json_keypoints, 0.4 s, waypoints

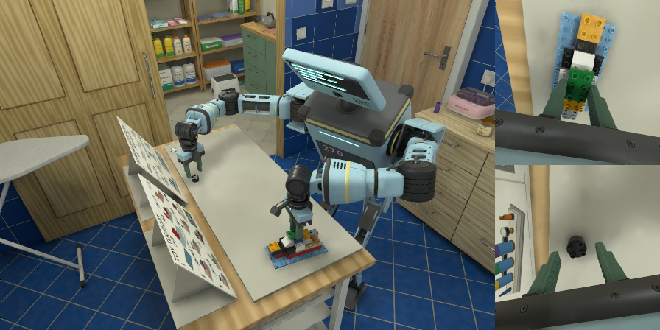R 522 -479 898, -1 0 -100, -100 -2 1, 51. L 547 90 944, 1 0 -100, -45 -89 0, 31. Base. Camera 1185 543 1764, -57 -59 -58, -69 72 -5
{"right": {"points": [522.8, -479.5, 1017.8, 557.7, -478.4, 897.5, 486.5, -479.6, 898.0]}, "left": {"points": [545.7, 90.1, 1064.2, 535.4, 67.3, 944.2, 558.1, 112.5, 944.3]}, "base": [0.0, 0.0, 0.000]}

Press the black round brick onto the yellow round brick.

{"right": {"points": [523.8, -478.4, 992.0, 538.7, -477.5, 872.0, 507.5, -478.3, 872.1]}, "left": {"points": [546.6, 89.7, 1056.6, 543.2, 80.4, 936.6, 552.2, 98.4, 936.6]}}
